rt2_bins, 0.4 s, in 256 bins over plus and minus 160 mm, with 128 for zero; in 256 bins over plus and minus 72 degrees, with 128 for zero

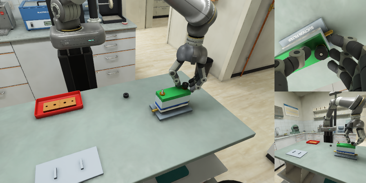R 625 412 135, 0 0 -100, 50 87 0, 35, tips 0 -31 176, 30 28 178, 0 28 178, -30 28 178. Base. Camera 1121 -7 545, -74 30 -60, 36 93 2

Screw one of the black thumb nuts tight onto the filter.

0 129 128 128 128 128 209 196 128 128 128 128 128 128 128 128 128 128 128 128 128 128 128
